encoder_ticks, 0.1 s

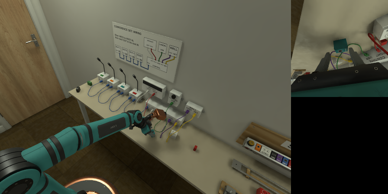R joints -9 -9 124 -32 39 56, 637 12 57, 51 -26 -82, 45 89 0, 59. Base. Camera 180 -367 880, 53 54 -65, 74 -67 5
1950,1944,3464,1686,2497,2684,59,0,0,2048

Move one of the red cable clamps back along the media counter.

2027,1896,3463,1806,2480,2457,59,0,0,2048
